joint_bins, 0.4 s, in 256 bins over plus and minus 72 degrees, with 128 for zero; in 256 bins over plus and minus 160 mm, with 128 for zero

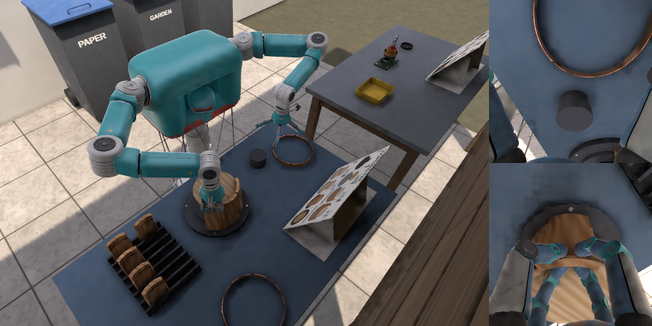R joints 84 61 -81 99 93 -81 -129, 486 -265 168, 3 -4 -100, -100 -6 -2, 14, tips 0 -14 121, 15 0 121, 0 14 121, -14 0 120. L joints 79 64 -83 128 -96 77 116, 354 217 125, 1 0 -100, 82 57 1, 126, tips 0 105 99, 104 0 100, 0 -104 100, -104 0 100. Torso joints 440. Base. Camera 972 -570 1067, -48 44 -76, 67 74 1

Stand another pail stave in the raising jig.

126 127 128 129 128 129 132 0 128 128 128 128 128 128 128 128 128 128 128 128 128 128 128 128 128 128 128 255 128 128 128 128 128 128 128 128 128 128 128 128 128 128 128 128
